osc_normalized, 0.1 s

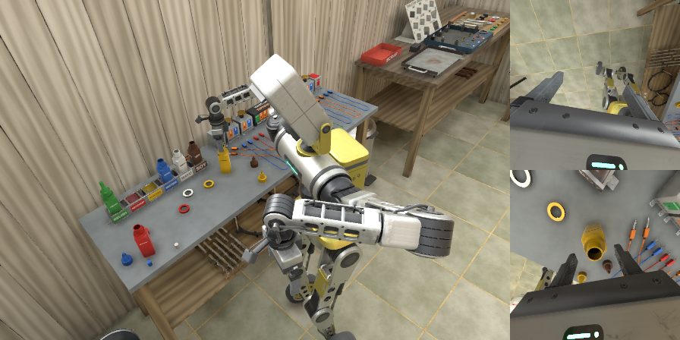R 214 -521 161, -1 -1 -100, -35 -94 1, 68. L 302 317 360, 0 0 -100, 0 -100 0, 110. Base. Camera 487 751 1095, -24 -72 -65, -92 39 -9

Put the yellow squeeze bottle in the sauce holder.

[0.002, -0.003, -0.086, 0.001, 0.000, -0.004, -0.24, 0.000, 0.000, 0.000, 0.000, 0.000, 0.000, -1.00, 0.000, 0.000, 0.000]
